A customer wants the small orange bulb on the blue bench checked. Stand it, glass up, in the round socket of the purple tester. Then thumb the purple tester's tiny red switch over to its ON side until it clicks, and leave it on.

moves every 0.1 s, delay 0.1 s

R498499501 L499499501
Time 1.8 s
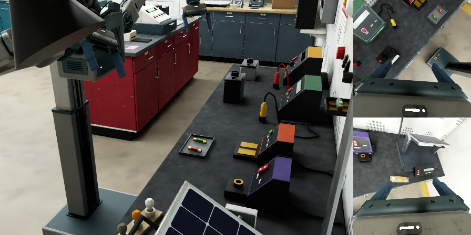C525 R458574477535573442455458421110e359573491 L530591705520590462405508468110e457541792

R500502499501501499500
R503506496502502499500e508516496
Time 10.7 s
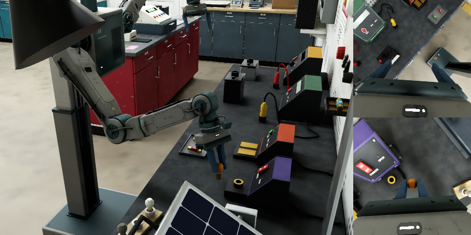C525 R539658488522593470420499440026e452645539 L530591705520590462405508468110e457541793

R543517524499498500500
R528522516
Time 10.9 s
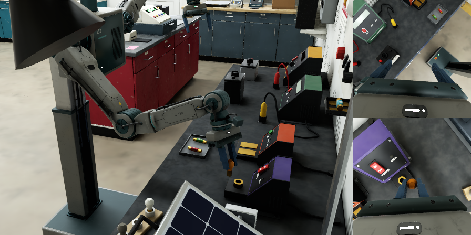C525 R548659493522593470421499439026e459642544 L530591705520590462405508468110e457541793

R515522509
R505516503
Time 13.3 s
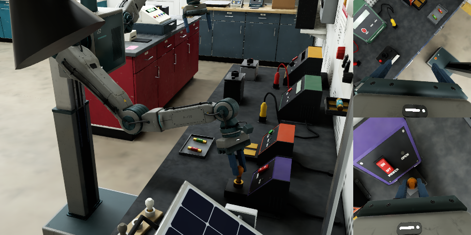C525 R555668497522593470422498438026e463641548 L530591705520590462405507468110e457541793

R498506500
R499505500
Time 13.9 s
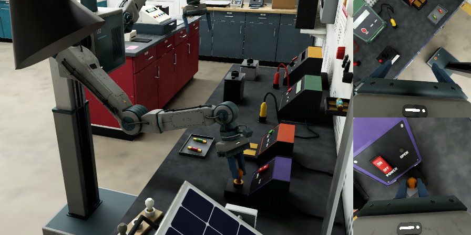C525 R555671497522593470422498438026e462642549 L530591705520590462405507468110e457541793

R499506500
R498505500
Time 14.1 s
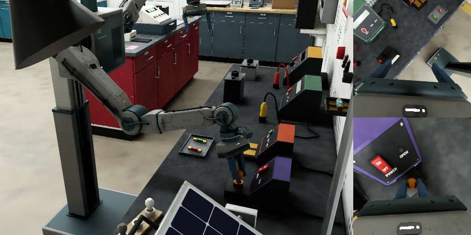C525 R555672497522593470422499438026e462643549 L530591705520590462405507468110e457541793

hold
hold
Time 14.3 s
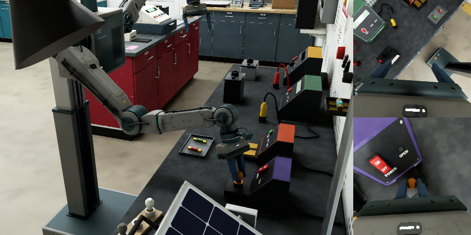C525 R555673497523593470422499438026e462643549 L530591705520590462405507468110e457541793

hold
R499501499
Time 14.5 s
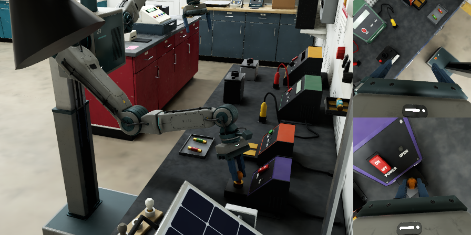C525 R555673497523592469422499438026e462643549 L530591705520590462405507468110e457541793

hold
R499499499
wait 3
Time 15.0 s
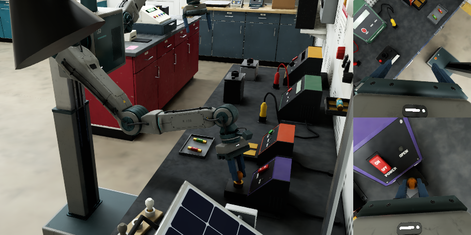C525 R555673497522593470422499438026e462643549 L530591705520590462405507468110e457541793

hold
hold
R499499499500500499516
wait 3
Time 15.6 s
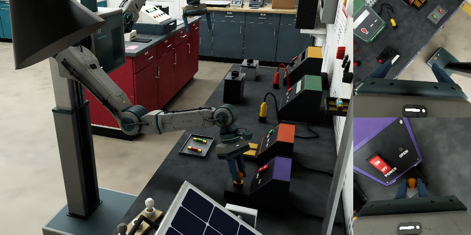C525 R555673497523592470422499438026e462643549 L530591705520590462405507468110e457541793

hold
R498499500
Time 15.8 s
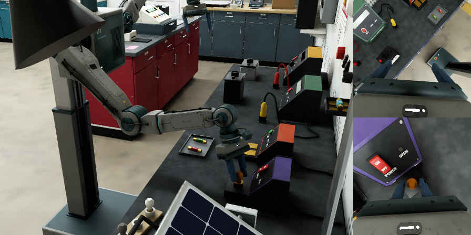C525 R555673497523592470422499438042e462643549 L530591705520590462405507468110e457541793

hold
hold
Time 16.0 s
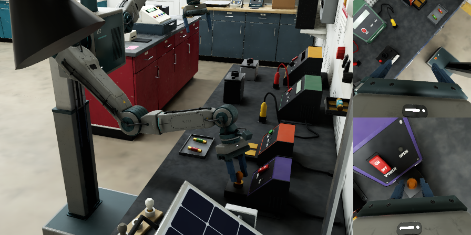C525 R555673497523592470422499438042e462643549 L530591705520590462405507468110e457541793

hold
R498492501
R498483502
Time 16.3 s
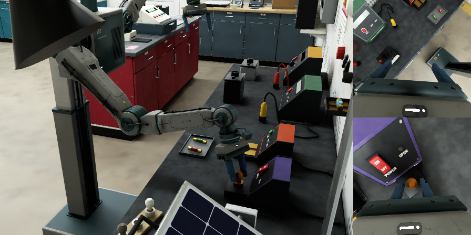C525 R555673497523592470422499438042e461643549 L530591705520590462405507468110e457541793

R500468505499497501500
R504458508498493502460
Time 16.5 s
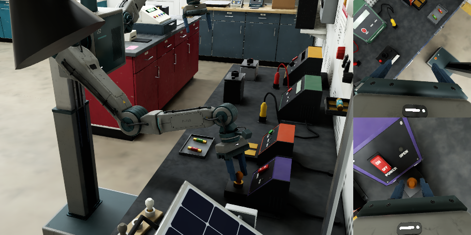C525 R555672497523592470422499438042e462643549 L530591705520590462405507468110e457541793

R514462510496488503460
R524474509494483503460
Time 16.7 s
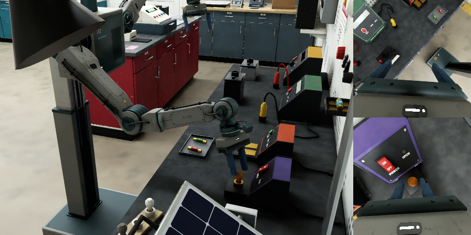C525 R556664498523592469424497434042e464640549 L530591705520590462405507468110e457541793

R530491507494481504500
R532502503494482503500
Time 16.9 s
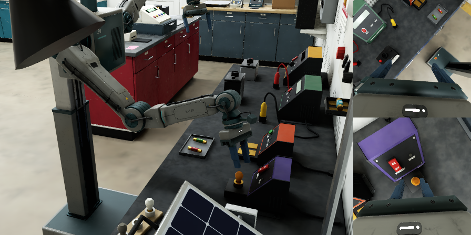C525 R560660500524592469431494428040e468637551 L530591705520590462405508468110e457541793

R526510499495486502470
R517514496
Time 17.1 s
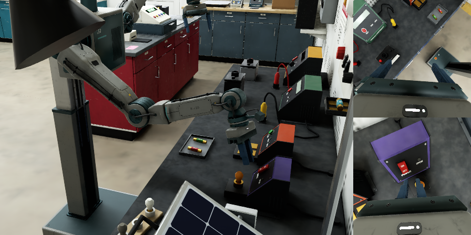C525 R564661500525591468437491423008e469635551 L530591705520590462405507468110e457541793

R508511496
hold
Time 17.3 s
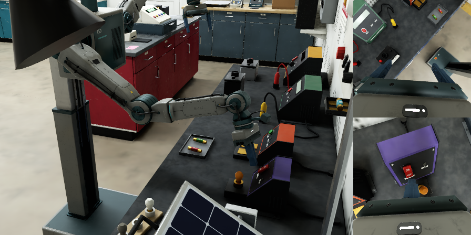C525 R568664500526591468442488419000e471632551 L531591705520590462405507468110e457541793

hold
hold
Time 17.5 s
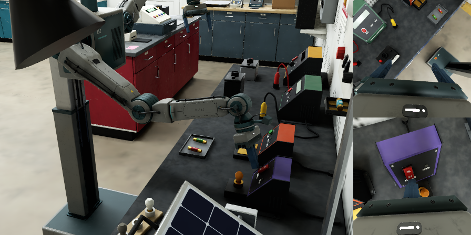C525 R569665500527591468443488419000e472632551 L530591705520590462405507468110e457541793

hold
hold
hold
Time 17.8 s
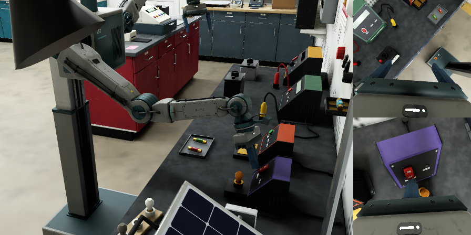C525 R569665500527591468443488419000e472632551 L530591705520590462405507468110e457541793

R499500499
R499501499
R500503498
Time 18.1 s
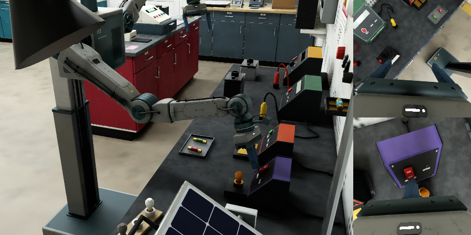C525 R569665500527591468443488419000e471632551 L530591705520590462405507468110e457541793

R500504498
R501504497
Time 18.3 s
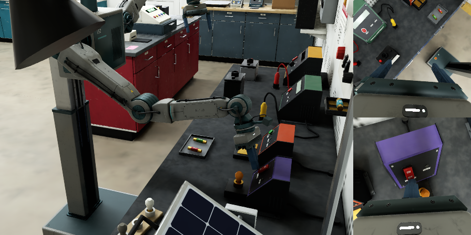C525 R569666499527591468443488419000e472631551 L530591705520590462405507468110e457541793

R500504497
R500504497
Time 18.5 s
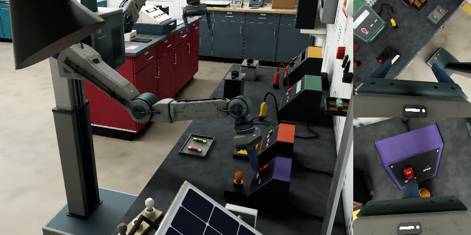C525 R569666499527591468443488419000e472631551 L530591705520590462405507468110e457541793

hold
hold
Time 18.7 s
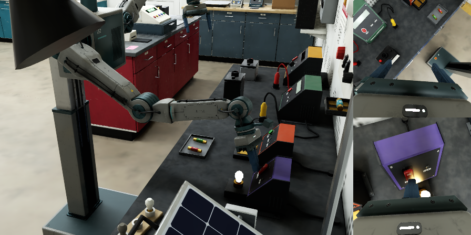C525 R570667499527591468443488419000e472631551 L530591705520590462405507468110e457541793

hold
hold
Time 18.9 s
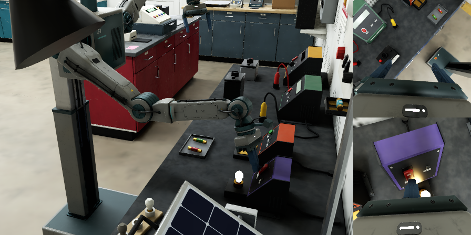C525 R570667499527591468443488419000e472631551 L530591706520590462405507468110e457541793

R497495501
R494487504500500500540
R490471510500500500540
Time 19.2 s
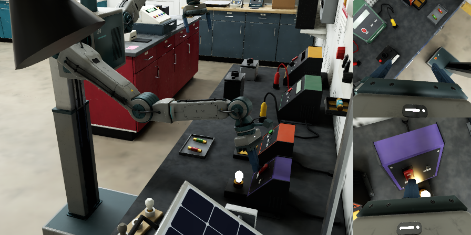C525 R570667499527591468443488419000e472631551 L530591705520590462405507468110e457541792

R486456515500500500540
R483446519500500500540
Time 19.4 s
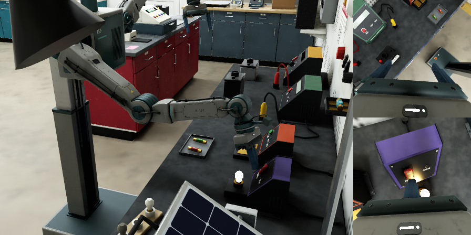C525 R569664500527591468443488419000e471632551 L531591705520590462405507468110e457541792

R482444520500500500540
R485453516500500500540
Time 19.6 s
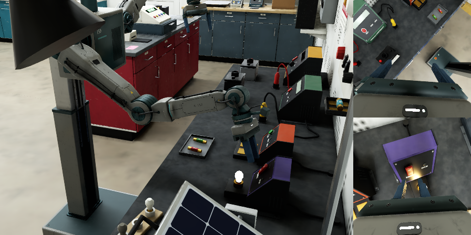C525 R566654503527590467443488419050e471634553 L530591705520590462405507468110e457541793

R488465511
R493480506501500501500
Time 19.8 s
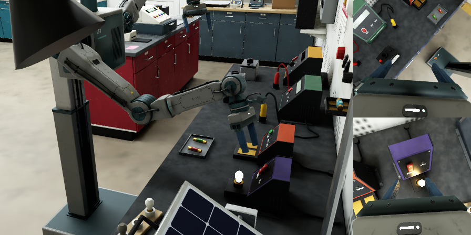C525 R564647506528590467443488419080e471634553 L530591706520590462405507468110e457541793

hold
hold
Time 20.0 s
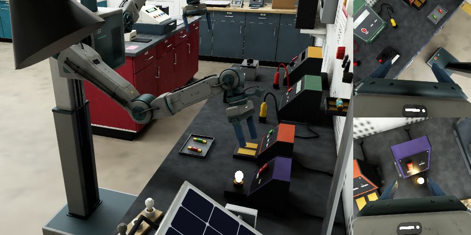C525 R563644507527590467443488419080e471634554 L530591705520590462405507468110e457541793

R498497500
R498498500
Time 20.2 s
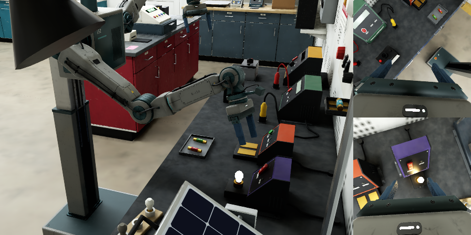C525 R562643507527591468443488419080e472633554 L530591705520590462405507468110e457541793

hold
hold
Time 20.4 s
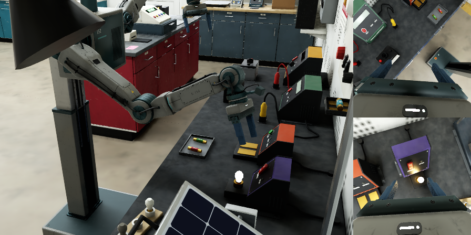C525 R562643507527591468443488419080e472633554 L530591705520590462405507468110e457541793

hold
hold
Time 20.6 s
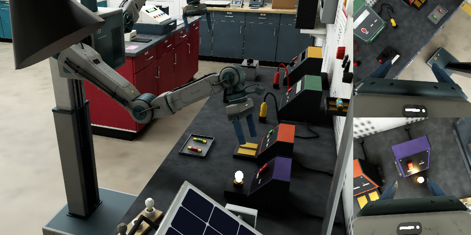C525 R562643508527591468443488419080e472633554 L530591705520590462405507468110e457541793

hold
hold
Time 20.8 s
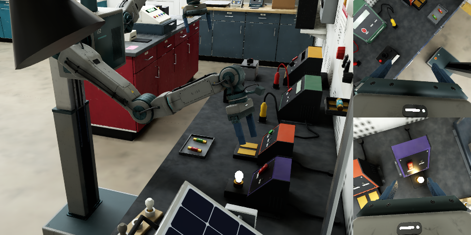C525 R562643507527591468443488419080e472633554 L530591705520590462405507468110e457541793

hold
hold
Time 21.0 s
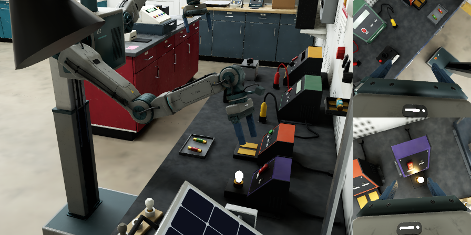C525 R562643507527591468443488419080e472633554 L530591705520590462405507468110e457541793

hold
hold
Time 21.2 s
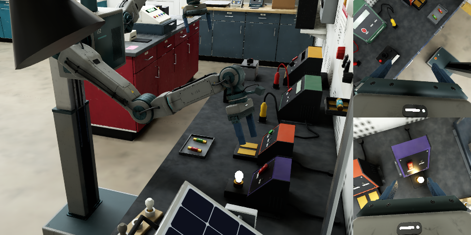C525 R562643507527591468443488419080e472633554 L530591705520590462405507468110e457541793

done
